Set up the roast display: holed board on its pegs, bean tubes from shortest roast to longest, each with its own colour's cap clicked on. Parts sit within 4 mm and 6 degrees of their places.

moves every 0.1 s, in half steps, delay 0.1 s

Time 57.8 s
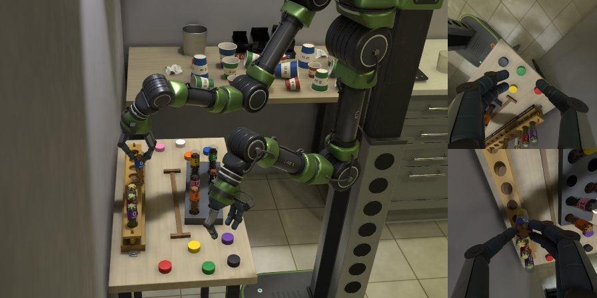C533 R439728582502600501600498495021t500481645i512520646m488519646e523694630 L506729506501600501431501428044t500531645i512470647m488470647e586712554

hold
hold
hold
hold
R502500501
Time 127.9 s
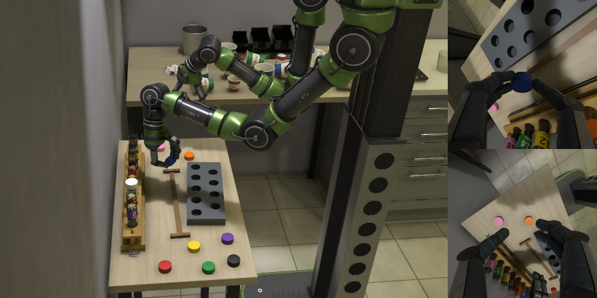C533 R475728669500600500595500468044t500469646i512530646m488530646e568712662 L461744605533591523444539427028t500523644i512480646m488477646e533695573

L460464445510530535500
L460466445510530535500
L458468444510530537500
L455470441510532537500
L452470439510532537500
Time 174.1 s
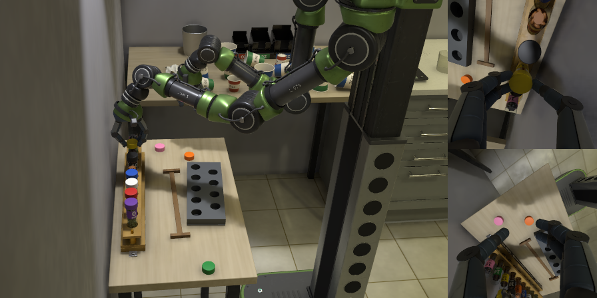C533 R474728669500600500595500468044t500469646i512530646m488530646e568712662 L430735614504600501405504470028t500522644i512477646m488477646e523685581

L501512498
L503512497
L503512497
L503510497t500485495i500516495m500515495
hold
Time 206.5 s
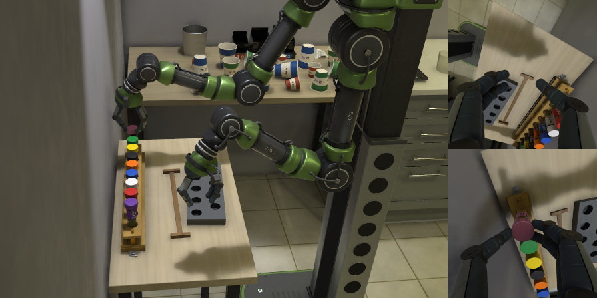C533 R427736637504600500600496496028t500477644i512523647m488520646e525701653 L490728534500600500411500454044t500531645i512470647m488470646e581712553

R503514500
R502514501
hold
hold
hold
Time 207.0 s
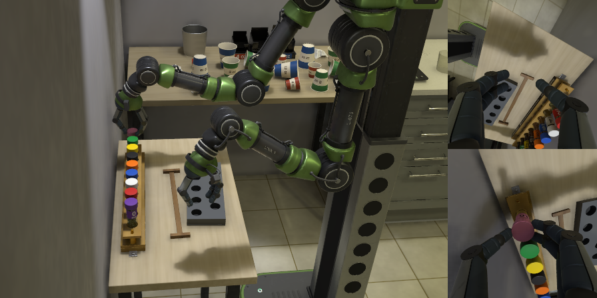C533 R427738637504600500600496496028t500477644i512523647m488520646e525701654 L490728534500600500411500454044t500531645i512470647m488470646e581712553

hold
R504504501t500528487i500476490m500478491
R503510500t500538478i500467484m500469485
R503518500t500538478i500466484m500468485
R503522500t500537479
R503526500t500536480
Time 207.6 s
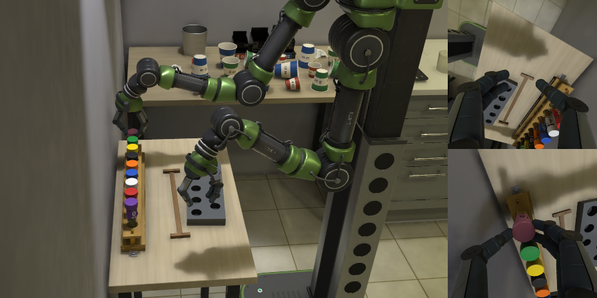C533 R427740637504600500600496496026t500479643i512523646m488520646e526701654 L490728534500600500411500454044t500531645i512470647m488470646e581712553

R504532501i500465483m500468484
R503534503t500536480i500466485m500468485
hold
hold
hold
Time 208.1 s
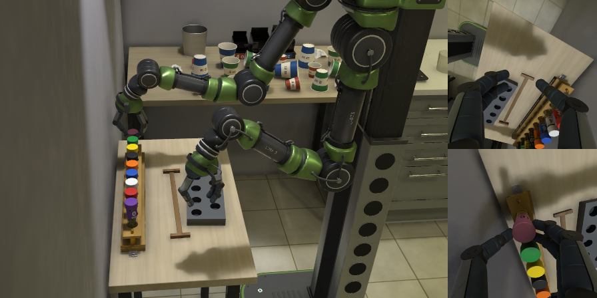C533 R427740637503600500600497496025t500479643i512523646m488520646e525701654 L490728534500600500411500454044t500531645i512470647m488470646e581712553

R504512501500500500500t500528486i500474490m500475490
R504498501t500510497i500490498m500491498
R504496501t500499500i500500501m500501500
R502494501t500498500i500502500m500502500
R504486501t500497500i500503500m500502500
R507472501t500497500i500503500m500503500
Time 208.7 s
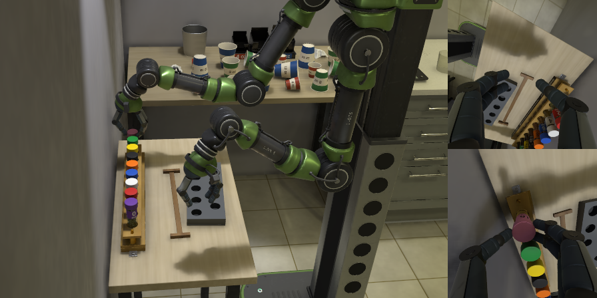C533 R427740637503600500600497496031t500476643i512526647m488523646e526702654 L489728534500600500411501454044t500531645i512470647m488470646e581712553

R517450501t500497500i500503500m500503500
R531434503500500503500t500497500i500503500m500505500
R559430505t500494501i500505500m500508500
R586434507500500503500t500494502
R606446508500500503500t500495502
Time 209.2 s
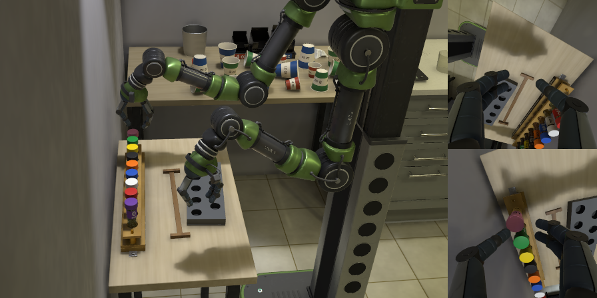C533 R433729637502600500600498496042t500471644i512531647m488529646e528703654 L490728534500600500411500454044t500531645i512470647m488470646e581712553

R614456510t500497501
R612466511t500498501i500501500
R600476509500500500500
R579488506500500500500
R554498504
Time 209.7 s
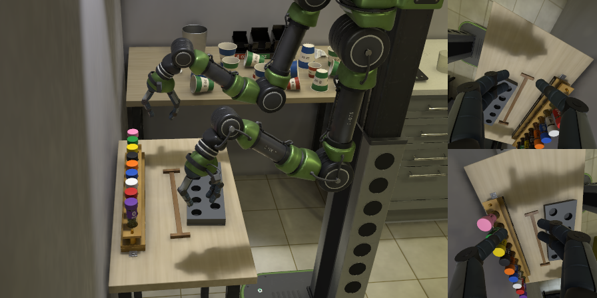C533 R454721639500600500600500496049t500466646i512533647m488532646e543708656 L490728534500600500411500454044t500531645i512470647m488470646e581712553

R531502503
hold
hold
hold
hold
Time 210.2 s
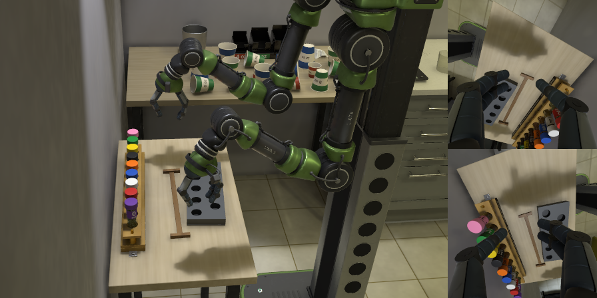C533 R460722640500600500600500496050t500466646i512533647m488532646e549710658 L490728534500600500411500454044t500531645i512470647m488470646e581712553

hold
hold
hold
hold
hold
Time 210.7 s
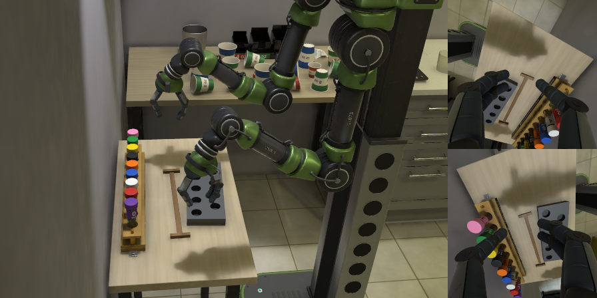C533 R460722640500600500600500496050t500466646i512533647m488532646e549710658 L490728534500600500411500454044t500531645i512470647m488470646e581712553

done
